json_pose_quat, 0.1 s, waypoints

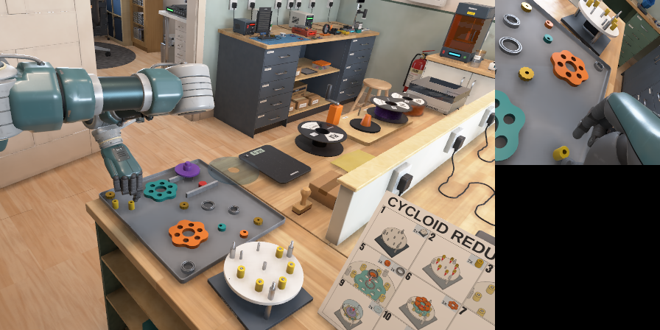R 356 -30 56, 1 -1 -100, 1 -100 1, 14, tips 15 26 124, 15 68 126, 7 43 74, -10 40 66, -21 39 60. Base. Camera -46 -775 659, 65 56 -51, 70 -70 12
{"arm": {"position": [0.356, -0.030, 0.056], "rotation": [0.004, 1.000, 0.006, 0.003], "gripper": 0.014, "thumb": [0.015, 0.026, 0.124], "index": [0.015, 0.068, 0.126], "middle": [0.007, 0.043, 0.074], "ring": [-0.010, 0.040, 0.066], "little": [-0.021, 0.039, 0.060]}, "base": [0.000, 0.000, 0.000]}

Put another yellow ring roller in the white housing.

{"arm": {"position": [0.356, -0.030, 0.055], "rotation": [0.002, 1.000, 0.006, 0.003], "index": [0.015, 0.067, 0.126], "middle": [0.006, 0.043, 0.073], "ring": [-0.010, 0.040, 0.065], "little": [-0.021, 0.039, 0.059]}, "base": [0.000, -0.001, -0.001]}
